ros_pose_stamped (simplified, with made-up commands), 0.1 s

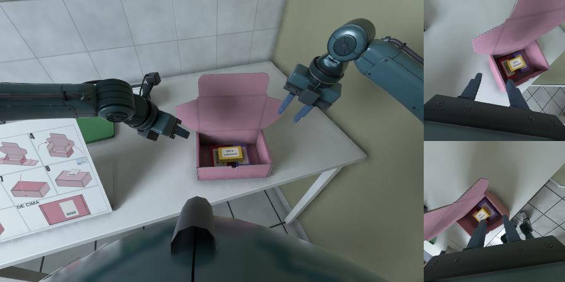R 496 -241 1046, 16 20 -97, -48 -84 -25, 36. L 487 69 1008, 42 -38 -83, -58 -81 8, 53. Base. Head -4 49. Camera 107 -5 1398, 65 -4 -76, -6 -100 0
right_pose: {position: {x: 0.4955, y: -0.2413, z: 1.0455}, orientation: {x: -0.959, y: 0.255, z: -0.053, w: 0.116}}
right_gripper: {position: 0.0359}
left_pose: {position: {x: 0.4868, y: 0.0689, z: 1.0079}, orientation: {x: 0.913, y: -0.281, z: 0.267, w: 0.128}}
left_gripper: {position: 0.0535}
base: {forward: 0.0000, left: 0.0000, turn_left: 0.000}
head: {pan: -0.064, tilt: 0.860}

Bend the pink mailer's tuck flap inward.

right_pose: {position: {x: 0.5076, y: -0.2422, z: 1.0584}, orientation: {x: -0.928, y: 0.339, z: 0.017, w: 0.152}}
left_pose: {position: {x: 0.5053, y: 0.0822, z: 1.0165}, orientation: {x: 0.867, y: -0.377, z: 0.279, w: 0.166}}
left_gripper: {position: 0.0365}
base: {forward: 0.0001, left: 0.0001, turn_left: 0.000}
head: {pan: -0.064, tilt: 0.858}
